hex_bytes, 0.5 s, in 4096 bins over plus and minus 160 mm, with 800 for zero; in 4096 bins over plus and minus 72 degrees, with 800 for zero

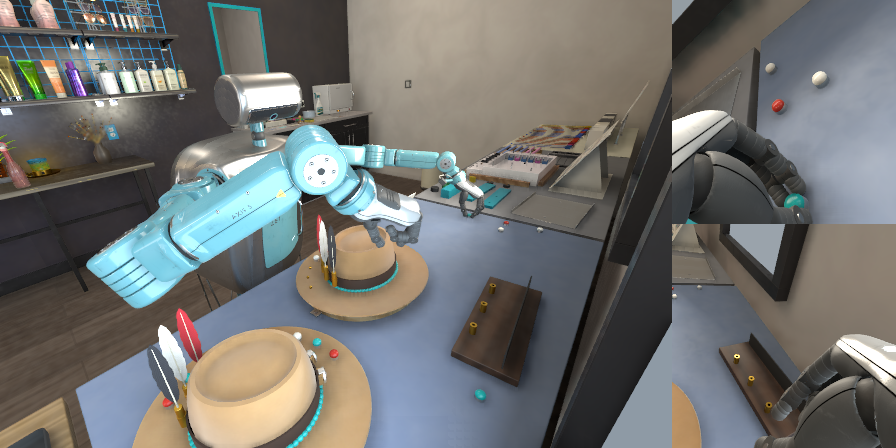R 79 257 453, 2 91 42, 100 0 -6, 9, tips 16 30 124, 16 64 125, 7 44 74. L 487 504 1070, 0 100 0, -92 0 40, 10, tips 16 -34 125, 24 -58 125, 6 -60 126. Base. Camera 1320, -3 44 90, 100 6 0

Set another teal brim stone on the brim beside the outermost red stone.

800800800800800800E748008008008008008008008008008FD8CD6368007FE8D2FFF7FB7F27F180080080080380E7F5800800800
